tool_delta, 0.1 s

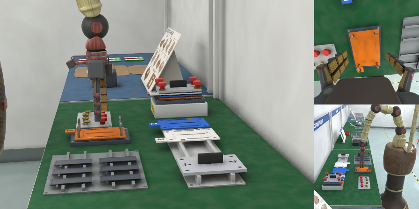R -192 395 1606, 0 100 0, 5 0 -100, 123. Base. Camera 1277, -1 22 97, 100 2 0

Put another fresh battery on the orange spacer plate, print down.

R505516491500499533460 B500500500
